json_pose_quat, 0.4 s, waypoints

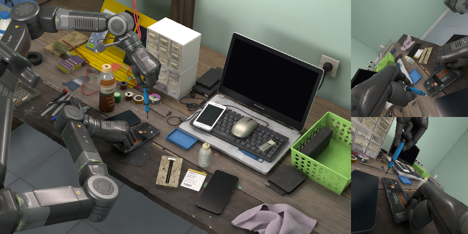R 472 230 17, 42 7 -91, 91 -2 42, 0, tips 21 44 80, 17 48 125, 6 43 74, -10 40 66, -22 38 60. L 540 349 144, 13 -1 -99, -59 80 -9, 4, tips 15 -32 124, 16 -57 125, 7 -45 62, -10 -43 56, -22 -42 51. Camera 329 -1141 1264, 16 76 -63, 99 -15 7
{"right": {"position": [0.472, 0.230, 0.017], "rotation": [0.125, 0.692, 0.689, 0.177], "gripper": 0.000, "thumb": [0.021, 0.044, 0.080], "index": [0.017, 0.048, 0.125], "middle": [0.006, 0.043, 0.074], "ring": [-0.010, 0.040, 0.066], "little": [-0.022, 0.038, 0.060]}, "left": {"position": [0.540, 0.349, 0.144], "rotation": [0.062, -0.313, 0.947, -0.025], "gripper": 0.004, "thumb": [0.015, -0.032, 0.124], "index": [0.016, -0.057, 0.125], "middle": [0.007, -0.045, 0.062], "ring": [-0.010, -0.043, 0.056], "little": [-0.022, -0.042, 0.051]}}

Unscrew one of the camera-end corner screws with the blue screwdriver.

{"right": {"index": [0.017, 0.047, 0.125], "middle": [0.006, 0.044, 0.074], "little": [-0.022, 0.038, 0.061]}, "left": {"position": [0.542, 0.347, 0.144], "rotation": [0.054, -0.043, 0.997, -0.047], "gripper": 0.000, "thumb": [0.017, -0.046, 0.119], "index": [0.018, -0.045, 0.120], "middle": [0.006, -0.045, 0.063], "ring": [-0.011, -0.044, 0.055]}}
